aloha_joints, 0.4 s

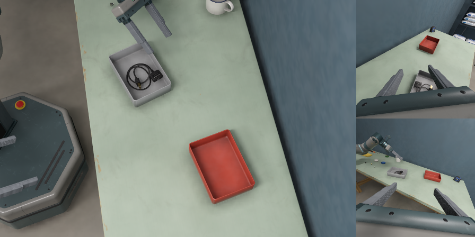R joints 26 56 19 144 -79 78 7, 439 -240 275, 52 74 -42, 82 -57 2, 128. L joints 42 65 -23 136 -119 76 50, 586 304 178, 73 -29 -62, -20 -96 21, 86. Torso joints 638. Camera 1035 -570 1639, -17 40 -90, 92 40 0
[0.728, 1.126, -0.395, 2.382, -2.072, 1.330, 0.881, 0.67, 0.456, 0.979, 0.332, 2.514, -1.382, 1.362, 0.123, 1.00, 0.638]

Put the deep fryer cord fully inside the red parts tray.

[0.957, 0.956, -0.599, 2.445, -2.154, 1.829, 1.175, 0.42, 0.456, 0.979, 0.333, 2.514, -1.380, 1.362, 0.123, 1.00, 0.638]
